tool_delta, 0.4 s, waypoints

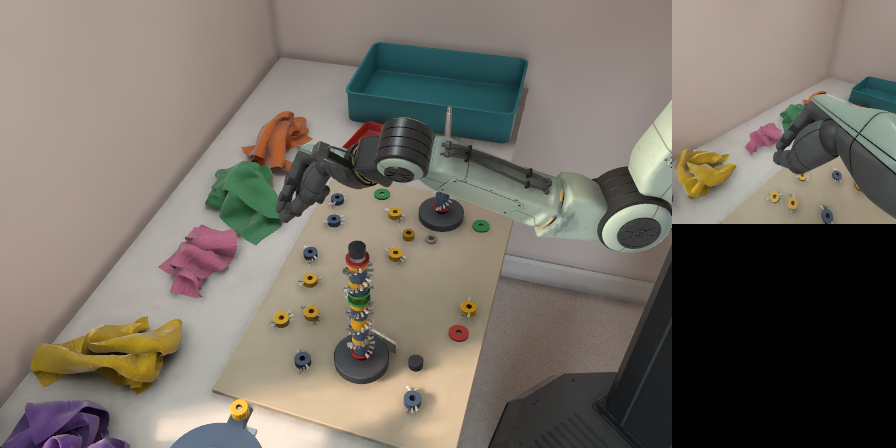R -115 690 788, -60 79 -14, -23 0 97, 0, tips 20 44 149, 22 64 151, 8 52 90, -13 48 80. Camera 960, -3 68 73, 100 5 0

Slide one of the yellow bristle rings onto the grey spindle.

R476516500500500500506t500493500i499511499m500500500r500500500
